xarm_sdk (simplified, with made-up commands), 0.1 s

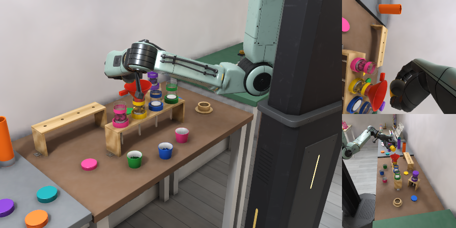R 409 242 292, 55 -65 -52, 76 64 1, 44, tips 19 23 148, 31 85 149, 8 86 150, -13 52 67. Camera -603 738 733, 74 -49 -47, -54 -84 2
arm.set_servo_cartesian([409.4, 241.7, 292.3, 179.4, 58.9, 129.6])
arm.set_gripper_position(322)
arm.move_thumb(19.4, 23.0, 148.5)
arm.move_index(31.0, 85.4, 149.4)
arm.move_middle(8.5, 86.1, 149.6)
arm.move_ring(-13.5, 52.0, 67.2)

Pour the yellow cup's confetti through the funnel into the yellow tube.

arm.set_servo_cartesian([385.9, 275.0, 284.8, 179.9, 49.8, 129.5])
arm.set_gripper_position(215)
arm.move_thumb(19.8, 32.6, 147.3)
arm.move_index(30.4, 80.8, 148.6)
arm.move_middle(8.3, 81.9, 148.2)
arm.move_ring(-13.5, 52.1, 67.3)
